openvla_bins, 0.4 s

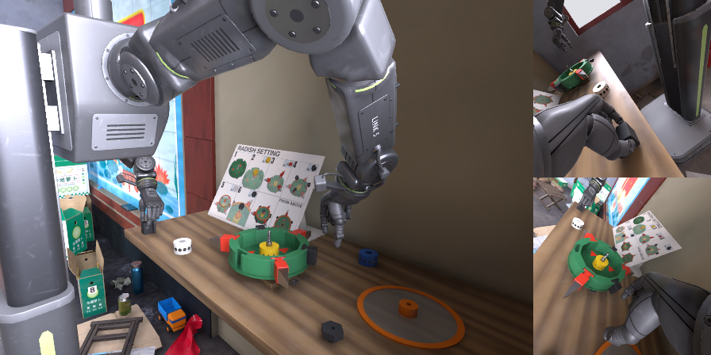R 129 115 634, -2 98 22, -19 -22 96, 33, tips 13 8 104, 12 70 105, 6 36 62, -8 34 55, -18 33 50. L -392 151 1021, -17 98 7, -70 -17 70, 11, tips 12 -22 104, 13 -56 105, 5 -37 59, -8 -34 53, -17 -33 48. Base. Camera 407, 2 -98 -21

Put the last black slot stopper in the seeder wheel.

128 128 128 128 128 128 105 128 128 128 128 128 128 128 128 128 128 128 128 128 128 128 149 95 101 128 128 128 0 129 127 128 128 128 128 128 128 127 128 128 126 127 128 127 128 128 128
